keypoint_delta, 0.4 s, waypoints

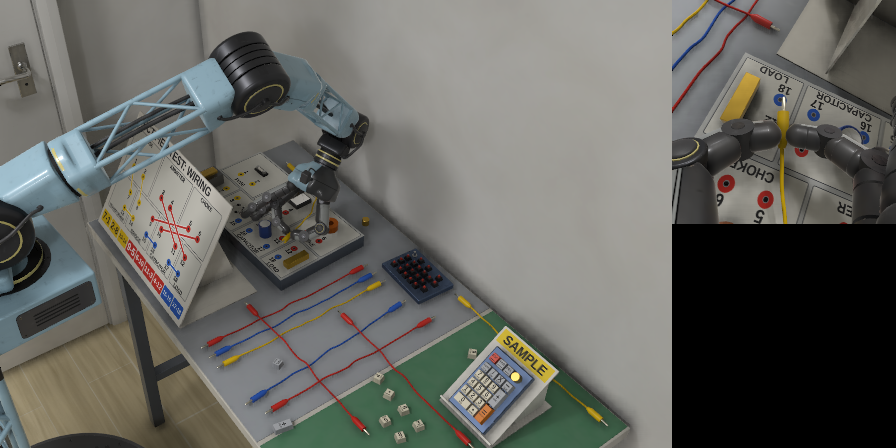R -98 1291 1453, -46 72 -53, -84 -16 52, 3, tips 0 -15 159, 30 105 172, 0 12 160, -30 103 172. Base. Camera 1358, 0 65 76, 100 -1 0

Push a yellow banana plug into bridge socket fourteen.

R501497500495499502503501498t500510493i500495503m500486493r500491504 B500500500
